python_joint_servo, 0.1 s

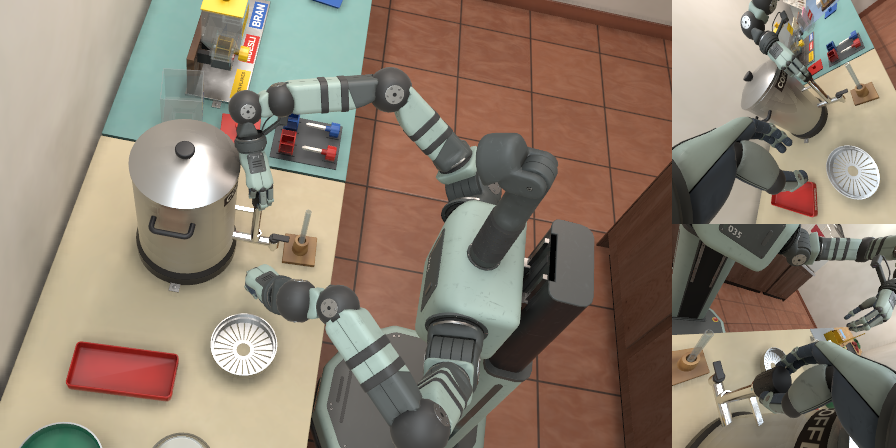R joints 130 15 37 65 -3 -84 -99, 521 -83 262, 0 1 -100, -52 86 1, 33, tips 15 17 104, 20 62 105, 5 62 105, -8 36 48. L joints 162 48 50 108 50 -37 -62, 448 185 341, 0 0 -100, -70 71 -1, 36, tips 13 -15 105, 20 -63 105, 5 -64 105, -9 -34 56. Torso joints 644. Base. Camera 392 804 1612, -3 -54 -84, -97 -19 15
right.servo_j([2.270, 0.262, 0.638, 1.136, -0.059, -1.467, -1.727])
right.gripper.move(0.033)
right.move_thumb(0.015, 0.017, 0.104)
right.move_index(0.020, 0.062, 0.105)
right.move_middle(0.005, 0.062, 0.105)
right.move_ring(-0.008, 0.036, 0.048)
left.servo_j([2.823, 0.831, 0.867, 1.888, 0.870, -0.653, -1.081])
left.gripper.move(0.036)
left.move_thumb(0.013, -0.015, 0.105)
left.move_index(0.020, -0.063, 0.105)
left.move_middle(0.005, -0.064, 0.105)
left.move_ring(-0.009, -0.034, 0.056)
torso.move(0.644)
base.move(0.000, 0.000, 0.000)

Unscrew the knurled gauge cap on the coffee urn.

right.servo_j([2.376, 0.366, 0.651, 1.359, 0.068, -1.159, -1.524])
right.gripper.move(0.038)
right.move_thumb(0.015, 0.014, 0.104)
right.move_index(0.020, 0.065, 0.105)
right.move_middle(0.005, 0.065, 0.105)
right.move_ring(-0.008, 0.035, 0.049)
left.servo_j([2.825, 0.831, 0.868, 1.890, 0.871, -0.653, -1.080])
left.move_ring(-0.009, -0.034, 0.055)
